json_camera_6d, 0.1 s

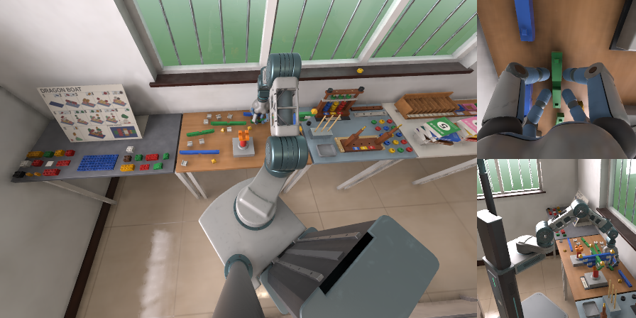R 133 -252 1014, 0 48 88, -62 69 -38, 38, tips 0 -29 157, 28 0 157, 0 28 157, -28 0 157. Base. Head -36 61. Camera 1529, 0 -48 -88
{"arm": {"position": [0.133, -0.252, 1.014], "rotation": [0.787, 0.541, -0.297, -0.618, 0.690, -0.378], "gripper": 0.038, "thumb": [0.000, -0.029, 0.157], "index": [0.028, 0.000, 0.157], "middle": [0.000, 0.028, 0.157], "ring": [-0.028, 0.000, 0.157]}, "base": [0.000, 0.000, 0.000], "head": [-0.636, 1.066]}

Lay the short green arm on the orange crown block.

{"arm": {"position": [0.133, -0.252, 1.014], "rotation": [0.786, 0.542, -0.297, -0.618, 0.690, -0.377], "gripper": 0.034, "thumb": [0.000, -0.024, 0.157], "index": [0.024, 0.000, 0.157], "middle": [0.000, 0.024, 0.157], "ring": [-0.024, 0.000, 0.157]}, "base": [0.000, 0.000, -0.001], "head": [-0.636, 1.066]}
